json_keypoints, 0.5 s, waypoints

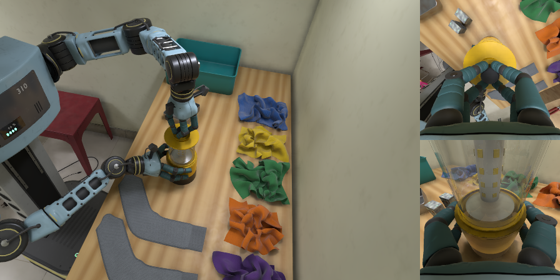R 541 167 75, 68 68 -27, 71 -70 0, 97, tips 19 -56 131, 19 58 131, -19 57 132, -19 -56 132. L 546 171 229, 0 0 -100, 89 -46 0, 3, tips 19 9 131, 19 -11 131, -19 -10 131, -19 11 131. Base. Camera 796 -346 847, -19 63 -75, 92 38 8
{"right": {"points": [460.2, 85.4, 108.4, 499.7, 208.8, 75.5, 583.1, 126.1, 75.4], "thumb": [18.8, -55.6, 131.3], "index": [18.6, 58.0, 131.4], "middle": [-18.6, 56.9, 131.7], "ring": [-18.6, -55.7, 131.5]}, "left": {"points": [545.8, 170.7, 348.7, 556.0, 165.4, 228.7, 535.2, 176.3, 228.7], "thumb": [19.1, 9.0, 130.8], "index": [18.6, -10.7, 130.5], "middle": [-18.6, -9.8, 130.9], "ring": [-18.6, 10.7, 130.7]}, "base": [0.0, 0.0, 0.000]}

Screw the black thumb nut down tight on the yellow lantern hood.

{"right": {"points": [460.6, 85.1, 107.9, 505.0, 203.4, 75.1, 577.9, 131.2, 74.2], "thumb": [19.0, -20.6, 131.3], "index": [19.6, 11.9, 129.4], "middle": [-17.6, 14.9, 129.7], "ring": [-17.6, -13.7, 129.5]}, "left": {"points": [546.1, 171.2, 349.6, 567.9, 165.6, 229.5, 523.7, 176.4, 229.6], "thumb": [18.8, 21.5, 131.0], "index": [18.6, -22.5, 130.9], "middle": [-18.6, -21.8, 131.0], "ring": [-18.6, 22.6, 131.0]}, "base": [0.1, 0.0, 0.000]}
